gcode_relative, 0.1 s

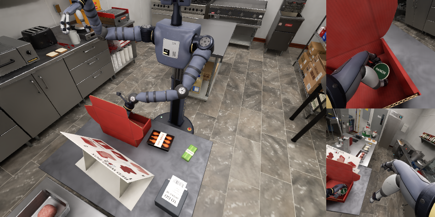R 520 -360 562, 23 29 -93, 97 -8 21, 96, tips 15 -12 123, 21 106 124, 4 106 125, -13 107 122, -28 104 102. L 619 -137 27, 8 -37 -93, -100 -8 -5, 50, tips 15 -14 124, 21 -80 125, 4 -78 126, -12 -72 122, -28 -75 109. Base. Camera 1053 475 845, -62 -35 -70, -50 87 0

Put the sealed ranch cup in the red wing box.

T2 G91 G1 X0.0 Y0.0 Z0.0 A0.0 B0.0 C0.0 S53.0
T2 M100 (thumb) 0.0 1.4 0.0
T2 M100 (index) 0.2 -1.2 0.0
T2 M100 (middle) -0.1 -1.2 -0.1
T2 M100 (ring) 0.0 -2.6 0.0
T2 M100 (little) -0.1 -2.8 -0.1
